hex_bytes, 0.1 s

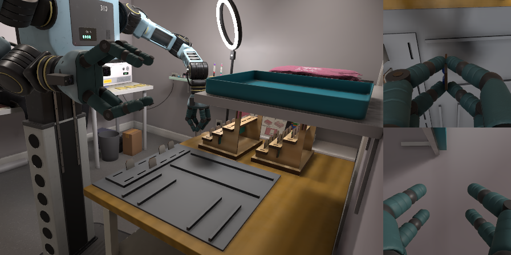R -76 67 410, 96 1 -26, 0 -100 -1, 48, tips 18 -32 131, 19 32 131, -19 32 131, -19 -32 131. L 44 331 1008, 6 99 -9, 81 -11 -58, 0, tips 19 5 131, 19 -9 130, -19 -8 131, -19 6 131. Base. Camera 470, 2 31 95, 100 -5 0

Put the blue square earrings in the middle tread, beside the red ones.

8048027FF80080080092080080080080080080080080080080080080096082B7E37C581980FFF8800800800800800800800800800800800800800800800
